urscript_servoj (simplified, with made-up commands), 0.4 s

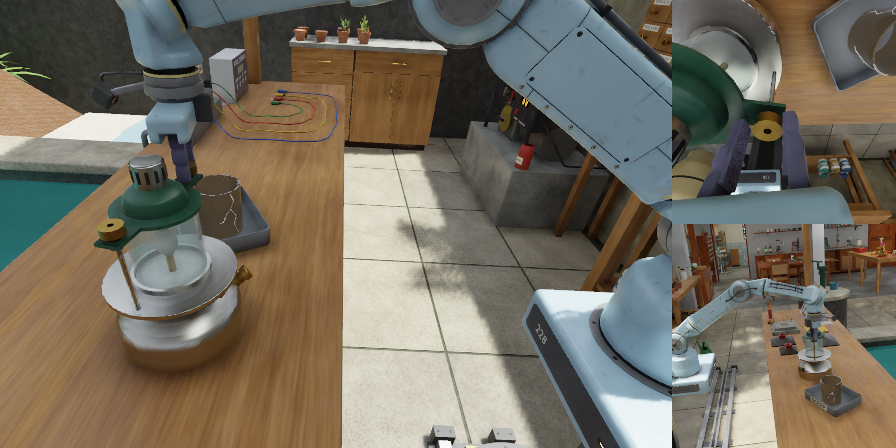R joints 8 51 -10 52 -19 91 126, 709 -141 235, 0 -1 -100, 19 -98 1, 33. Torso joints 577. Base. Camera 504 343 460, -1 -84 -55, -100 -2 5
servoj([0.1412, 0.8938, -0.1749, 0.9139, -0.3389, 1.5964, 2.1927])
rq_move(138)
set_torso([0.577])
set_base([0.000, 0.000, 0.0000])

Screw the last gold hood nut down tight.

servoj([0.1937, 0.9239, -0.0218, 0.8421, -0.4791, 1.6347, 1.4422])
